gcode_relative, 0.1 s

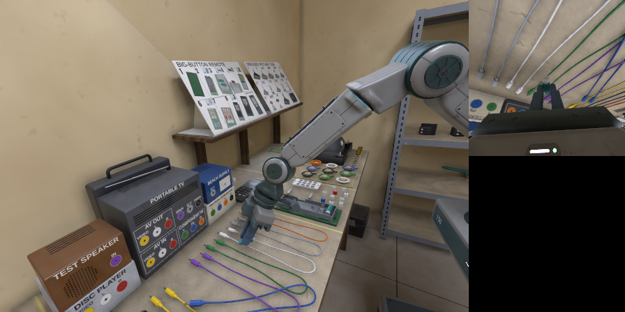R 686 247 55, 39 24 -89, -55 84 -1, 13. Base. Camera 465 689 479, 44 -84 -33, -90 -43 -9

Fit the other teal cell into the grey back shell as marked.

G91 G1 X-13.0 Y-17.7 Z0.3 A0.2 B0.4 C3.3 S12.2
